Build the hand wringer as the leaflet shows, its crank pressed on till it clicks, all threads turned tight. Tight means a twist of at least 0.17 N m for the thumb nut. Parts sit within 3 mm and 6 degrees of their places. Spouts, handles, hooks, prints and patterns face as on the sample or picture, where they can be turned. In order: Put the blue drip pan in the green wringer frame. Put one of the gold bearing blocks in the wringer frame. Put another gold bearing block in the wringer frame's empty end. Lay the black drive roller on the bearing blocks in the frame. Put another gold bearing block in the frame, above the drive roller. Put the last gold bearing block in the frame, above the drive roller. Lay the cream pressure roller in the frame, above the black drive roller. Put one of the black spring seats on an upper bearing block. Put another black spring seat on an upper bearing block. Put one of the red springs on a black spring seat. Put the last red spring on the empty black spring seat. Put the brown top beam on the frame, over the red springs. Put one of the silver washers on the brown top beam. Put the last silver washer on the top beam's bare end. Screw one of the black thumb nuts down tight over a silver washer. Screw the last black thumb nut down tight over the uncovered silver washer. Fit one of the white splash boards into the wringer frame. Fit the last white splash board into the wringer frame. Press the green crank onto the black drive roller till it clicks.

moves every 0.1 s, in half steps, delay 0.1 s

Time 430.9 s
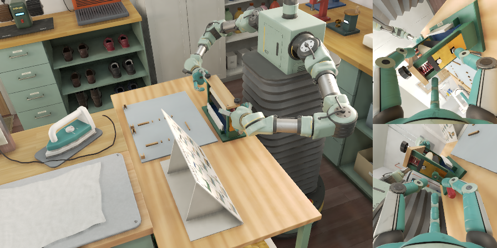C536 R505725633528500404501600500034t500475646i522512647m478512647e524697744 L529712547478542588511591459089t500552647i545474647m455474647e613683486

hold
hold
hold
hold
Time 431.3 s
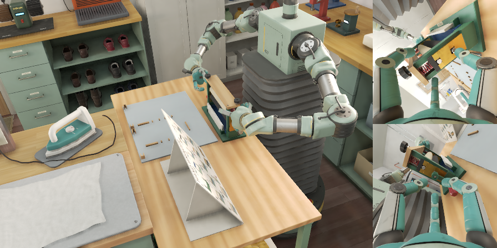C536 R505725633528500404501600500034t500475646i522512647m478512647e524697744 L529712547478542588511591459089t500552647i545474647m455474647e613683486

hold
hold
hold
hold
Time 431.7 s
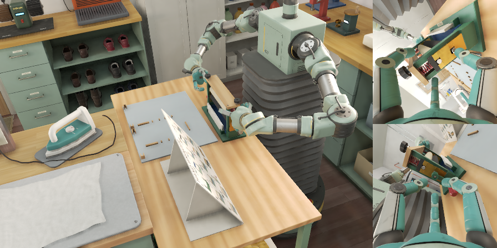C536 R505725633528500404501600500034t500475646i522512647m478512647e524697744 L529712547478542588511591459089t500552647i545474647m455474647e613683486

hold
hold
hold
hold
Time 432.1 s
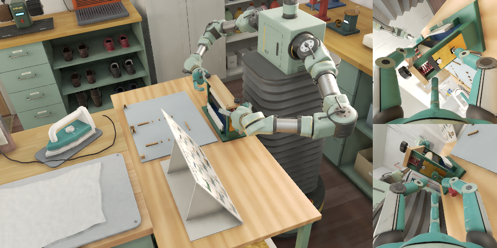C536 R505725633528500404501600500034t500475646i522512647m478512647e524697744 L529712547478542588511591459089t500552647i545474647m455474647e613683486

R506498487
R508498471
R513498454
R515498446
R517500447
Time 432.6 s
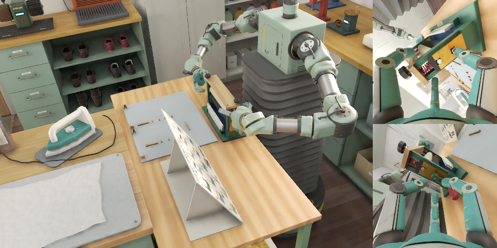C536 R506725628528500404501600500034t500475646i522512647m478512647e522700740 L529712547478542588511591459089t500552647i545474647m455474647e613683486

R515498454e481516472
R511498468e483508479
R507498481
hold
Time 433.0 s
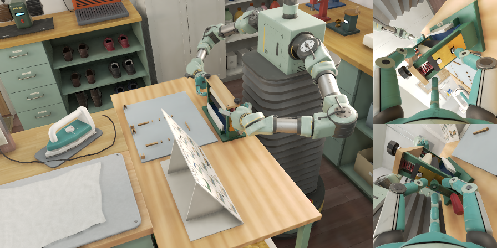C536 R508725620528500404501600500034t500475646i522512647m478512647e520702737 L529712547478542588511591459089t500552647i545474647m455474647e613683486

hold
R502496501
hold
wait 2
Rt500504500i496498500m505498499
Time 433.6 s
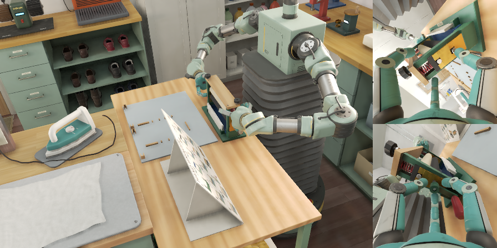C536 R508725619528500404501600500034t500475646i522512647m478512647e520702736 L529712547477542588511591459089t500552647i545474647m455474647e613683486

Rt500512500i490494500m510494499
Rt500503499i496498498m505497498
Rt500502500i498499500m502499500
Rt500501500i498499500m501500500
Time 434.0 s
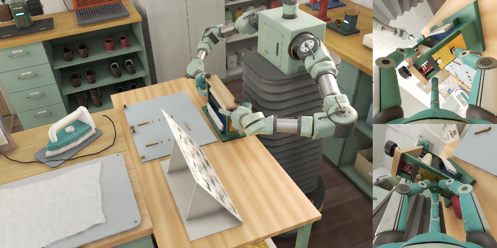C536 R508725619528500404501600500021t500481646i516509646m484509646e520702736 L529712547477542588511591459089t500552647i545474647m455474647e613683486

Rt500507499i494496498m506497498
Rt500510497i488493495m511494495
Rt500509496i489494494m511493494
Rt500507497i493496496m508495496
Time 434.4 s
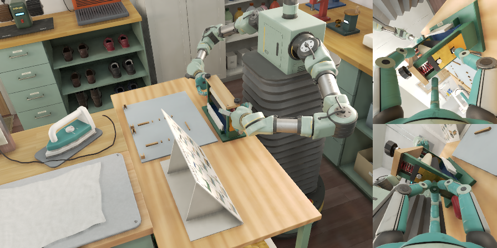C536 R508725619528500404501600500015t500484646i513507646m486508646e520702736 L529712547477542588511591459089t500552647i545474647m455474647e613683486

Rt500506497
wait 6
R501498504
hold
R500498506
hold
R500498506
hold
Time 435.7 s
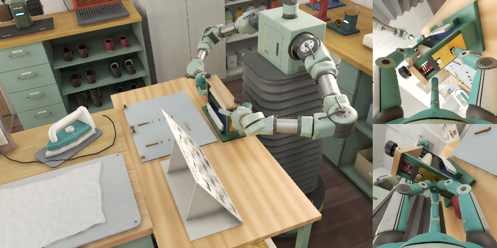C536 R508725619528500404501600500015t500484646i513507645m486508646e520702737 L529712547477542588511591459089t500552647i545474647m455474647e613683486

hold
hold
Rt500505498i494498498m506496497 L506498487
R501498504t500502499i498499499m502499499 L510496472
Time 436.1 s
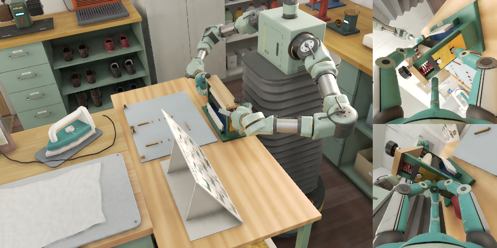C536 R508725620528500404501600500016t500484646i513507645m486508646e520702737 L530712546478542588511591459089t500552647i545474647m455474647e613683486

R499498510t500499500i501500500m499500500 L517494449
R497498518t500498500i502501500m498501500 L522488431
R493498533t500497500i503502500m497502500 L527476418
R486494550t500496500i504502500m497502500 L529464413
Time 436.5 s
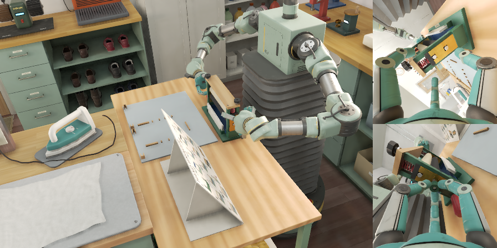C536 R507725622528500404501600500020t500481646i515508646m484509646e521701738 L533711535477542588511591459089t500552647i545474647m455474647e616680486

R475484568t500488500i511507500m490506500 L526458422
R463472579t500481500i517510501m483510501 L520460437
R460464576t500480500i519511501m482510501 L514466456
R461460564 L511474470
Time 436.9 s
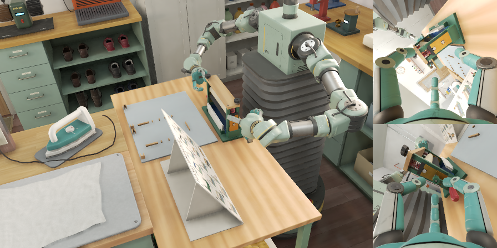C536 R502722634528500404501600500055t500463647i530517647m470517647e524695744 L536704523477542588511591459089t500553647i545474647m455474647e619676485

R470466546m493504500 L507482483
R479472531 L505488491
R488482520
R493488510
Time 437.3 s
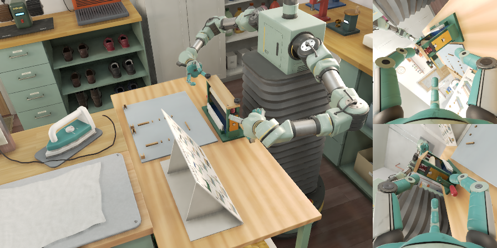C536 R497717641528500404501600500070t500457647i537521647m463521647e525691747 L537702520477542588511591459089t500553647i545474647m455474647e619675485

hold
hold
hold
hold
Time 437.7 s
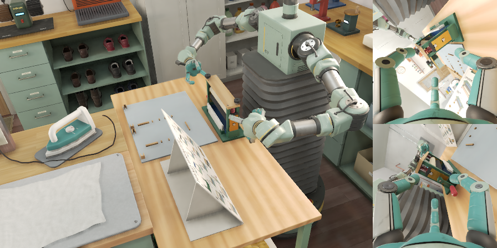C536 R496716641528500404501600500070t500457647i537521647m463521647e525691747 L537702520477542588511591459089t500553647i545474647m455474647e619675485

hold
hold
hold
hold
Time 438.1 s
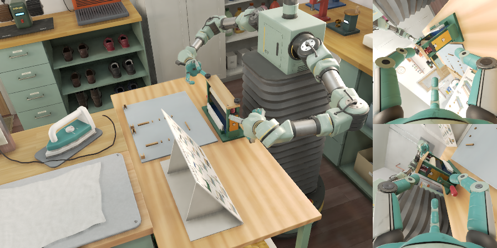C536 R497716641528500404501600500070t500457647i537521647m463521647e525691747 L537702520477542588511591459089t500553647i545474647m455474647e619675485

hold
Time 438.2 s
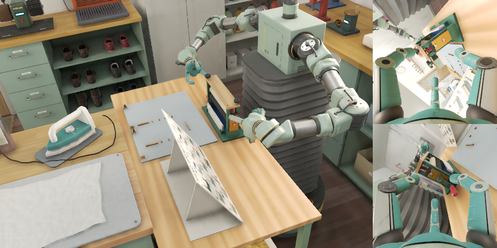C536 R497716641528500404501600500070t500457647i537521647m463521647e525691747 L537702520478542588511591459089t500553647i545474647m455474647e619675485

hold
R501498502
done
